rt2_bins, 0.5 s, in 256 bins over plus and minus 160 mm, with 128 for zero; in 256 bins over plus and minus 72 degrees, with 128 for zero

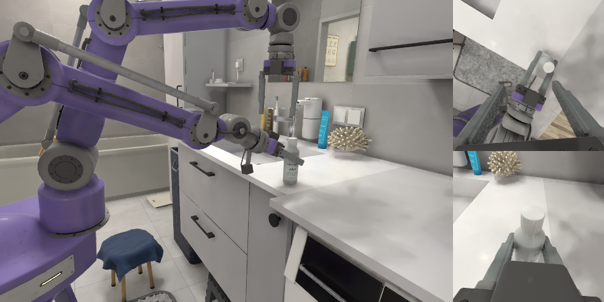R 357 609 74, 40 80 -45, 90 -44 0, 41. L 309 581 216, -1 0 -100, 99 15 -1, 80. Camera 614 -134 283, -54 81 -24, 83 56 1

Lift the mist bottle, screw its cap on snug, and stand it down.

0 128 128 125 128 128 128 137 97 116 132 128 128 128 1
